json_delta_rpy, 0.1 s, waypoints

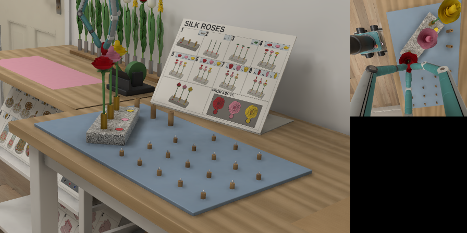R 467 -98 260, 0 0 -100, 77 -63 0, 9, tips 0 -10 198, 9 6 198, -10 6 198. Base. Camera -320 -1257 515, 64 71 -30, 76 -65 5

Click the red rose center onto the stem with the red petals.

{"arm": {"position": {"x": -1.1, "y": 3.8, "z": -5.9}, "rotation": {"roll": 0.0, "pitch": 0.2, "yaw": -0.5}, "grip": 0.08, "thumb": {"thumb_x": 0.0, "thumb_y": 15.3, "thumb_z": -5.4}, "index": {"index_x": -24.8, "index_y": -13.1, "index_z": -12.0}, "middle": {"middle_x": 25.0, "middle_y": -12.9, "middle_z": -12.0}}, "base": {"forward": 0.0, "left": 0.1, "turn_left": 0.0}}
